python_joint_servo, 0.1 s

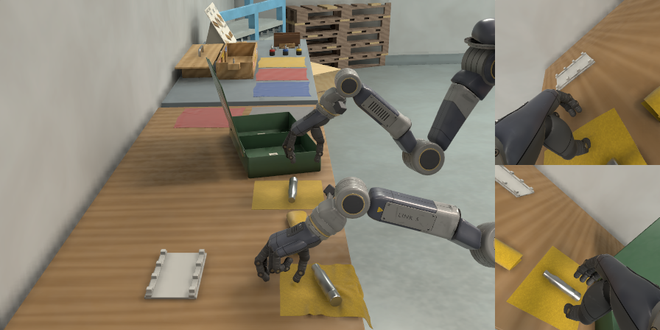R joints -23 42 16 92 -15 -95 1, 574 -116 952, 0 0 -100, 100 0 0, 50, tips 15 14 124, 21 79 126, 4 79 125, -12 80 122, -28 81 109. L joints 45 44 -48 75 29 -60 4, 637 319 859, 13 0 -99, -99 -1 -13, 49, tips 15 -15 124, 24 -80 126, 6 -79 125, -10 -41 66, -21 -39 59. Torso joints 564. Base. Camera 621 1350 1542, 7 -92 -38, -100 -6 -4
right.servo_j([-0.406, 0.728, 0.285, 1.603, -0.265, -1.652, 0.019])
right.gripper.move(0.050)
right.move_thumb(0.015, 0.014, 0.124)
right.move_index(0.021, 0.079, 0.126)
right.move_middle(0.004, 0.079, 0.125)
right.move_ring(-0.012, 0.080, 0.122)
right.move_little(-0.028, 0.081, 0.109)
left.servo_j([0.778, 0.760, -0.835, 1.302, 0.506, -1.046, 0.067])
left.gripper.move(0.049)
left.move_thumb(0.015, -0.015, 0.124)
left.move_index(0.024, -0.080, 0.126)
left.move_middle(0.006, -0.079, 0.125)
left.move_ring(-0.010, -0.041, 0.066)
left.move_little(-0.021, -0.039, 0.059)
torso.move(0.564)
base.move(0.000, 0.000, 0.000)

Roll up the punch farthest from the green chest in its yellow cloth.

right.servo_j([-0.405, 0.730, 0.285, 1.598, -0.265, -1.650, 0.019])
right.move_thumb(0.015, 0.015, 0.124)
right.move_little(-0.027, 0.081, 0.109)
left.servo_j([0.764, 0.762, -0.833, 1.275, 0.505, -1.021, 0.067])
left.gripper.move(0.037)
left.move_thumb(0.016, -0.018, 0.125)
left.move_index(0.023, -0.079, 0.126)
left.move_middle(0.006, -0.079, 0.126)
left.move_ring(-0.010, -0.040, 0.066)
